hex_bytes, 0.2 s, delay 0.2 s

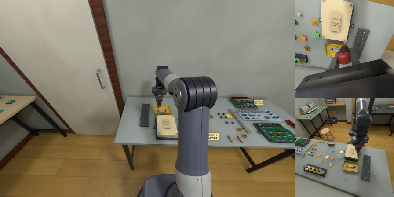R 87 479 552, 0 100 1, -91 0 -42, 32. Base. Camera 1504, 0 64 77, 100 0 0

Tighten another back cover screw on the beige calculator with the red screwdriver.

7F28017FD7FD7FF35EC99800800800
